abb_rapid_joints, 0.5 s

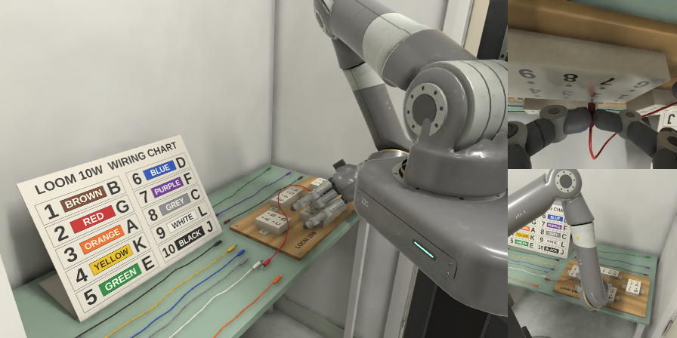R joints 88 65 -32 120 -42 -89 -48, 17 -489 58, 57 -49 -66, 68 73 4, 1, tips 0 -14 158, 30 95 176, 0 11 161, -30 95 176. Torso joints 850. Base. Camera 464 377 562, -27 -88 -38, -96 29 1
MoveAbsJ [88.4,65.2,-31.6,119.8,-42.2,-89.1,-48.2], vmax, fine, tool0;
g_MoveTo 1.0;
Set_thumb [0.0,-13.5,158.5];
Set_index [30.3,95.2,176.1];
Set_middle [0.0,10.7,160.5];
Set_ring [-30.3,95.0,176.0];
Set_torso [850.0];
Set_base [0.0,0.0,0.0];

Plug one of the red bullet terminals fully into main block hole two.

MoveAbsJ [88.5,66.3,-31.1,119.0,-42.0,-88.7,-48.2], vmax, fine, tool0;
g_MoveTo 0.0;
Set_thumb [0.0,10.5,140.2];
Set_index [30.3,95.1,176.2];
Set_middle [0.0,-24.2,131.1];
Set_ring [-30.3,95.1,176.1];
